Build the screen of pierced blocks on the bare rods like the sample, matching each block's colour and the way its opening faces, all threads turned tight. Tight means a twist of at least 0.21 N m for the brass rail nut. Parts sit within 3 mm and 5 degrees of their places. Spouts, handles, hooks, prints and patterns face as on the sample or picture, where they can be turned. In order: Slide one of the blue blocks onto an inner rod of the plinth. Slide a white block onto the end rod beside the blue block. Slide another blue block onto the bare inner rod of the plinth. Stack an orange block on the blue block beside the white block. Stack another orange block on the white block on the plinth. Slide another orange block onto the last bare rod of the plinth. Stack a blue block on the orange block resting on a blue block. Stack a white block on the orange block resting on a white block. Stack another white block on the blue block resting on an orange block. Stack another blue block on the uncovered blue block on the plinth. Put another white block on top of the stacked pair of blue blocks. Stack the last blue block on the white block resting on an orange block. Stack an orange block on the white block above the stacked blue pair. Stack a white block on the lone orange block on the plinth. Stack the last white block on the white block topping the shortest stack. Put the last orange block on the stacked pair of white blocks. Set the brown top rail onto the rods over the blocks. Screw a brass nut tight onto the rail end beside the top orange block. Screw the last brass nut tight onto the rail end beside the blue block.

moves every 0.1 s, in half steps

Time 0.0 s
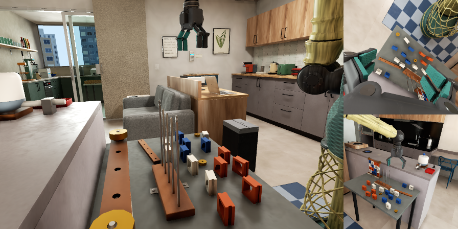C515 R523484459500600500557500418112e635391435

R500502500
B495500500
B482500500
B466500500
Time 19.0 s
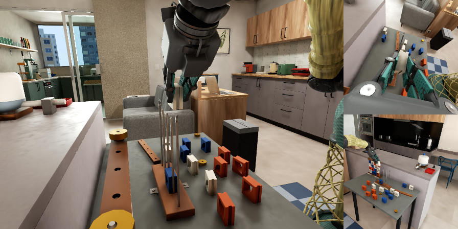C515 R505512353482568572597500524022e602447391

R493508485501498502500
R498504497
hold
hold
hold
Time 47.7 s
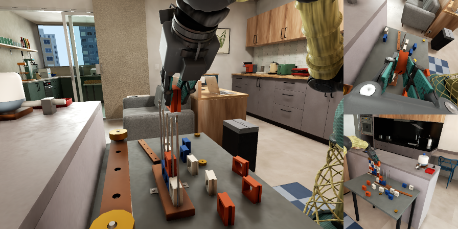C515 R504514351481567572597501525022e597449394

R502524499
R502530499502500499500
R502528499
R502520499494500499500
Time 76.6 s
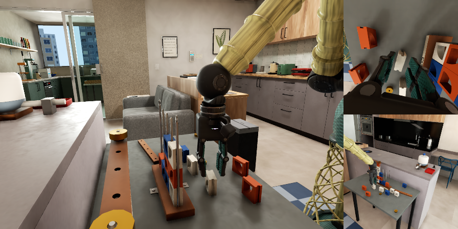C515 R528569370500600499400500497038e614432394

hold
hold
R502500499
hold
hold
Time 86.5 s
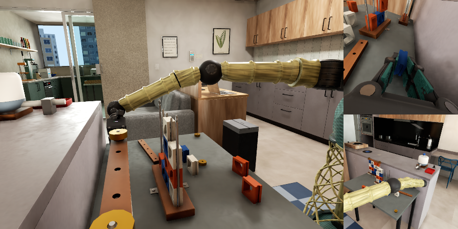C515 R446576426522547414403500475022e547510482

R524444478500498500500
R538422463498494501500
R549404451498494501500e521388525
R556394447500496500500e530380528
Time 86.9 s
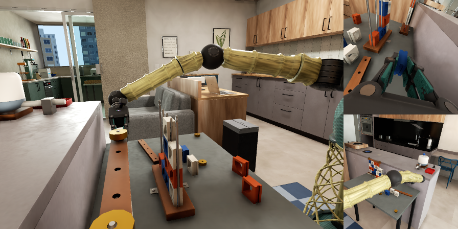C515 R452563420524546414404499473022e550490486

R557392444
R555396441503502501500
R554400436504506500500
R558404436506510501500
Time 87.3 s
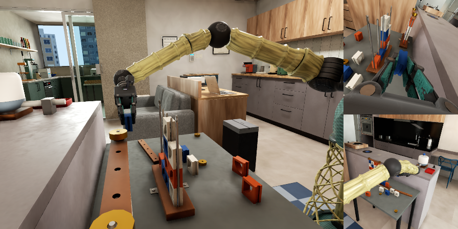C515 R465538406522547415403500475022e558466489

R565408434506510501500
R576418437503506501500
R587432439500500500500
R591456446497494499500
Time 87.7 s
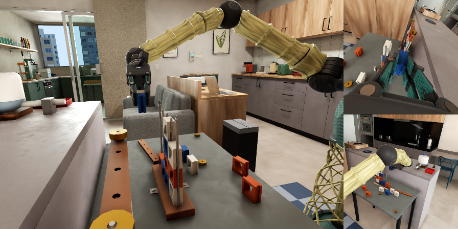C515 R481520393517549415402499480022e570446491

R588476455494492499500
R562498471496494498500
R535512484496496498500
R515514493
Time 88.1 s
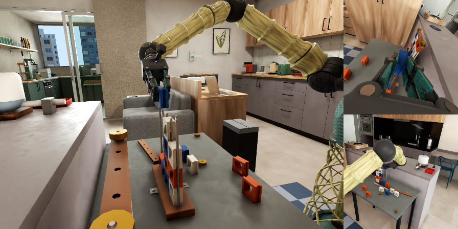C515 R494518386521547414403500476022e574441494

hold
hold
hold
hold
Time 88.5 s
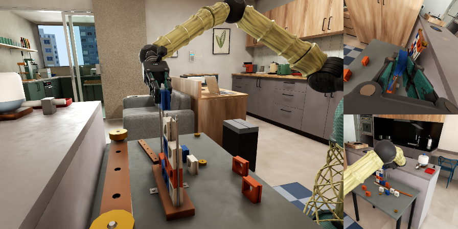C515 R495519386522547414403500476022e574441494

hold
R502500499
hold
hold
R502500499
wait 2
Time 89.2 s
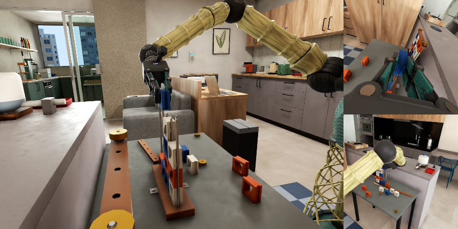C515 R495519386522547414403500476022e574441494

R500506500
R501512502
R499516503500498500500
R499520503
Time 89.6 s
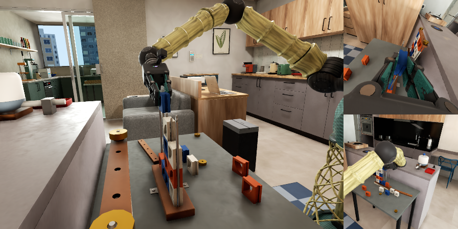C515 R495521386522547414403500475022e573442494

R500534500
R500556500
R500580500
R500598500
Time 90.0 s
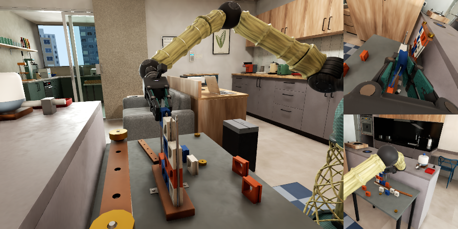C515 R495535386523547414403500475022e569448494

R501606502
R501602502
R502592499
R502578499
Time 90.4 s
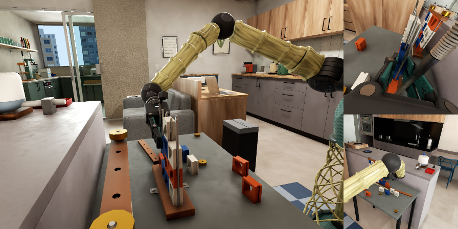C515 R495553386523546414403500475022e562459493

R502552499
R502530499501502502516
hold
R502504499
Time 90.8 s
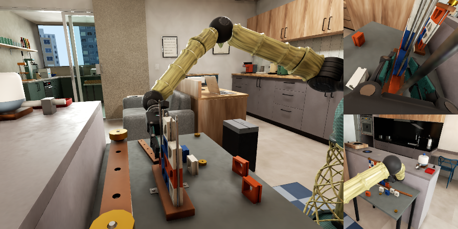C515 R495561386521547414403499475038e560463492

hold
R501500502
R498492511
R495482525
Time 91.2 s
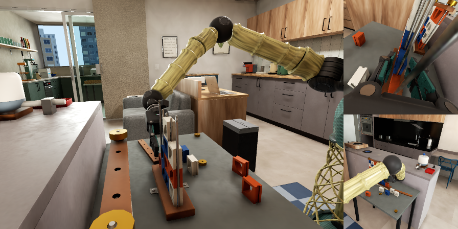C515 R494560388521547414403499475038e560463493

R489468545
R484458563
R484464567506498501500
R489480560517498504500
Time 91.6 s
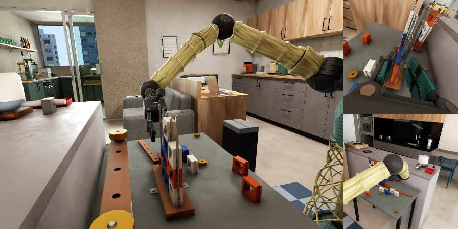C515 R491552401521549416403499475038e564459500

R495506551532498508500
R500524548546498513500
R505534544563498516500e536422424
R508534542572498520500e539426420
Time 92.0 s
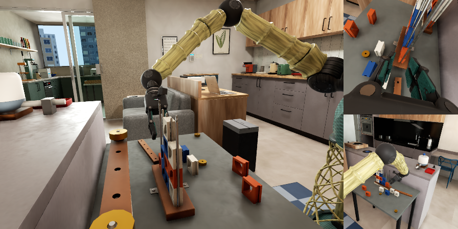C515 R491557411516578440403500474038e570446490

R513532542576500522500e541428409
R515530538578502521500e542434389
R516532532570502519500e541446361
R514536529558500515500e539462346
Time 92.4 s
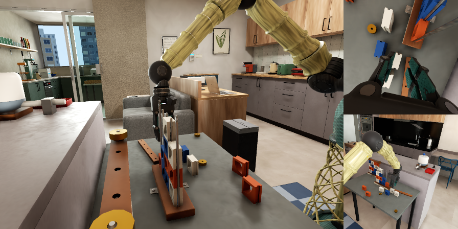C515 R494564420503599486403499475038e577434469

R513534516540500510500e527482380
R510530505520500506500e515494428
R506520501509500503500e507498467
Re507496488
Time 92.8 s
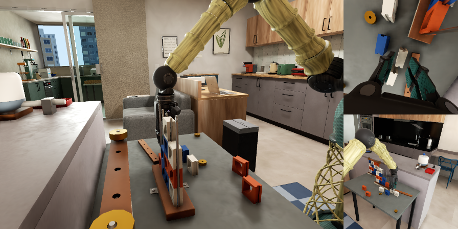C515 R495569421499600500403499475038e580432452

hold
hold
R502518499
R502534499
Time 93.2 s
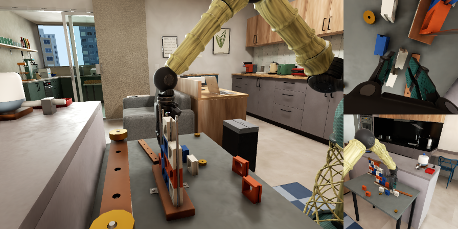C515 R495571421499600500403499475038e580433451

R502540499
R503532501499500498475
R503518501
R500506500500500500500
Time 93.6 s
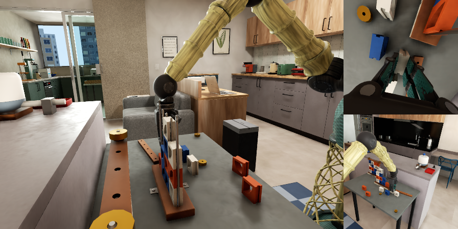C515 R496576421500600500403500475022e577436450

hold
R502500499
R502484499
R502464499
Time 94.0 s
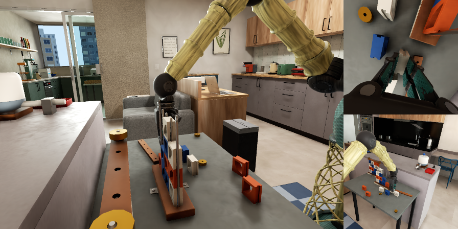C515 R496574421500600500403500475022e578435450

R503438498
R506418494
R515400483e550444511
R525392469e558440505
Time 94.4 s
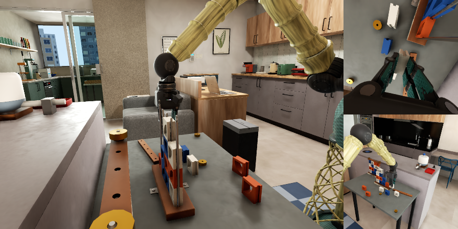C515 R498555419500600500403499475022e586426452

R534392454e564442489
R538398442502502499500e566450476
R534406428e562460467
R526410419502502499500e552470462
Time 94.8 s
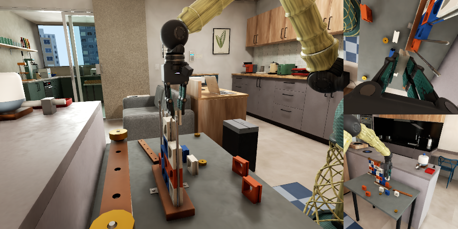C515 R505533405500600501403500476022e599416447

R504414414e532486460
R481418415500500500500e510502465
R466440417497498499500
R458464427
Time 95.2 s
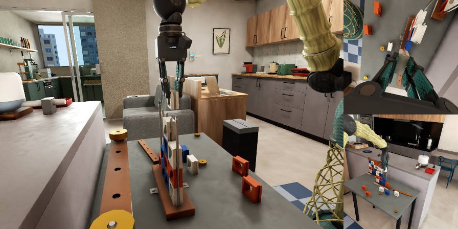C515 R501517388500600501403500475022e602416439

R465490446
R477504468
R490506488
hold
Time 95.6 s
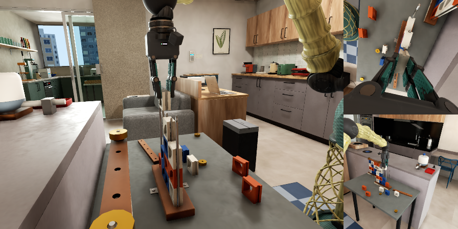C515 R496517381500600500403500475022e598421433

R500504500
hold
hold
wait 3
R501500502
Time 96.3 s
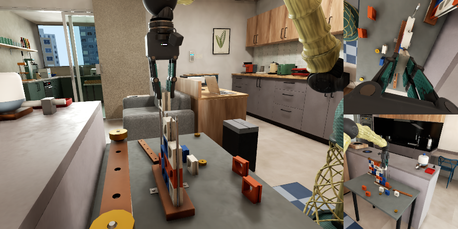C515 R496517381500600500403500475022e597421433

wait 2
R502502499
hold
R501506497
R499510498499500498500
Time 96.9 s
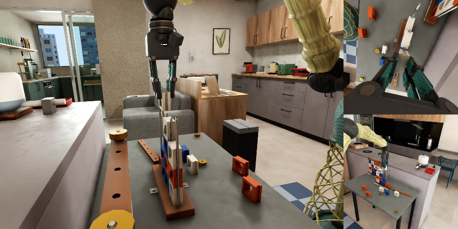C515 R496517381500600500403500475022e597421433

R498514501
R499524503
R501540502
R501564502
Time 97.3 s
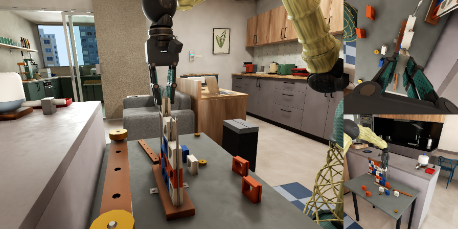C515 R496522381500600499403500475022e596423433

R500586500
R500594500e476526489
R500586500e477524494
R501564502e484518494
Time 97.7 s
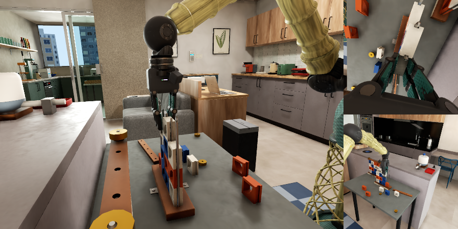C515 R496541381501600500403501475022e590429431

R503540501e493510493
R503522501501500502516e498504497
hold
hold
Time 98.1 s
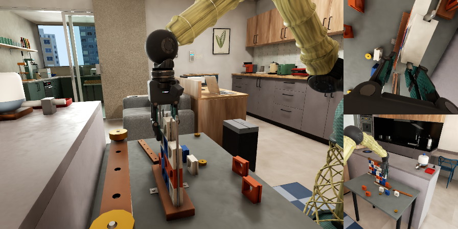C515 R496546382500600500403500475038e589431430

hold
R501490497
R499472498
R500440500
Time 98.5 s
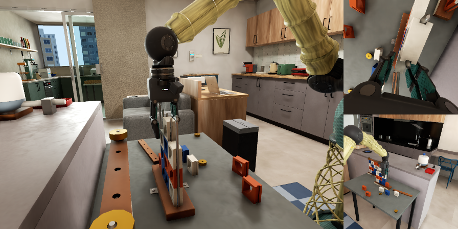C515 R496543381500600500403500475038e590430430

R503408501
R502388499
R500386500e529466519
R504410507
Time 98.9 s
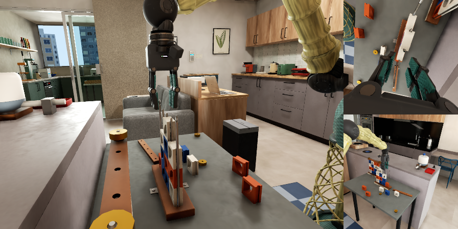C515 R496521381500600500403500475038e596422433

R513448516
R527496528
R542538542502500499500
R550572556
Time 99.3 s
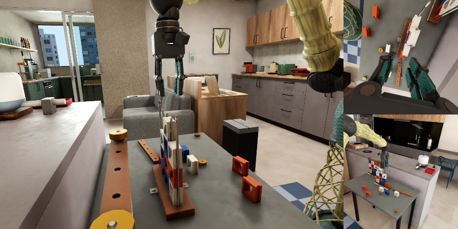C515 R502518387500600500403500475038e601417437

R550592563e512482530
R540602565501500502500e498494530
R519606566e480506527
R506608565500502500500
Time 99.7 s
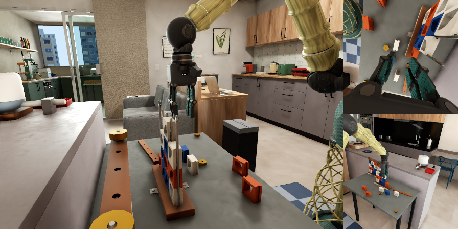C515 R510539401499600501403500475038e600416443

R502612565
R506608565
R510598563
R511578550498500501500
